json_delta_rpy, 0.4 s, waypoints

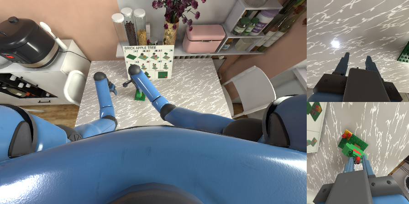R 499 97 140, 0 0 -100, -79 -61 0, 28. L 508 335 73, 0 0 -100, -13 -99 0, 52. Base. Camera 88 -2 857, 38 -1 -92, -3 -100 0

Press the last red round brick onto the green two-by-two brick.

{"right": {"position": {"x": 0.1, "y": -1.8, "z": 16.8}}, "left": {"position": {"x": 0.1, "y": 0.1, "z": -0.1}, "rotation": {"roll": 0.0, "pitch": 0.1, "yaw": 0.0}}}
